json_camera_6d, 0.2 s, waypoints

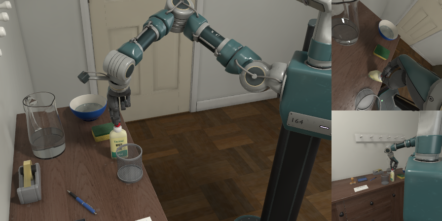R -162 31 1091, 6 95 30, -26 -28 92, 1, tips 16 37 124, 23 49 123, 6 57 126, -10 40 63, -21 39 57. Camera 742, 1 -86 -52
{"arm": {"position": [-0.162, 0.031, 1.091], "rotation": [-0.965, 0.130, -0.229, -0.258, -0.280, 0.925], "gripper": 0.001, "thumb": [0.016, 0.037, 0.124], "index": [0.023, 0.049, 0.123], "middle": [0.006, 0.057, 0.126], "ring": [-0.010, 0.040, 0.063], "little": [-0.021, 0.039, 0.057]}}

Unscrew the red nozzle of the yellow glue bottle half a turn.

{"arm": {"position": [-0.162, 0.034, 1.093], "rotation": [-0.965, 0.131, -0.229, -0.258, -0.279, 0.925], "gripper": 0.000, "thumb": [0.017, 0.057, 0.115], "index": [0.022, 0.045, 0.121], "middle": [0.005, 0.043, 0.119], "ring": [-0.010, 0.040, 0.060], "little": [-0.020, 0.039, 0.055]}}
